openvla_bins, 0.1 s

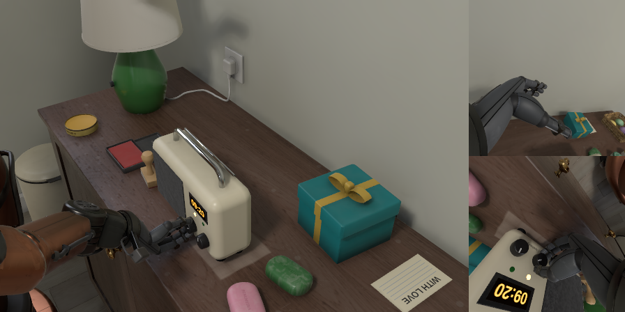R -89 134 925, 85 -31 42, -12 68 73, 21, tips 12 22 104, 18 56 105, 4 55 105, -10 52 102. L -125 -346 958, 59 72 -37, -78 37 -51, 81, tips 13 10 103, 18 -89 104, 3 -89 105, -11 -90 102. Camera 700, -2 -81 -58

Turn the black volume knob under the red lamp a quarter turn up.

128 128 128 149 121 139 19 128 128 128 128 128 128 128 128 128 128 128 128 128 128 128 128 128 128 255 128 128 128 128 128 128 128 128 128 128 128 128
